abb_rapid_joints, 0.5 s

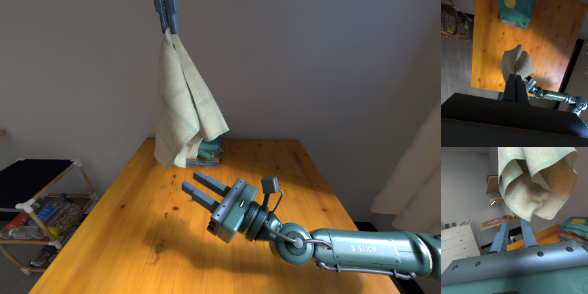R joints 58 41 -86 128 -59 -28 -64, 399 55 969, 48 84 24, 87 -49 0, 27. L joints 140 10 -100 51 -57 111 40, 475 81 1240, 19 0 -98, -7 -100 -1, 2. Torso joints 280. Base. Head 0 32. Camera 119 -1 1230, 85 0 -53, 0 -100 0
T_ROB_R: MoveAbsJ [58.0,41.3,-86.5,127.8,-59.2,-28.3,-63.7], vmax, fine, tool0;
T_ROB_R: g_MoveTo 27.2;
T_ROB_L: MoveAbsJ [139.9,9.7,-100.3,51.3,-57.2,110.9,39.9], vmax, fine, tool0;
T_ROB_L: g_MoveTo 1.9;
Set_torso [279.9];
Set_base [0.0,0.0,0.0];
Set_head [-0.1,32.1];

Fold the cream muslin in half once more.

T_ROB_R: MoveAbsJ [64.5,33.8,-89.5,125.3,-45.4,-34.4,-73.5], vmax, fine, tool0;
T_ROB_R: g_MoveTo 22.2;
T_ROB_L: g_MoveTo 3.5;
Set_base [-0.1,0.2,0.0];
Set_head [-0.1,32.2];
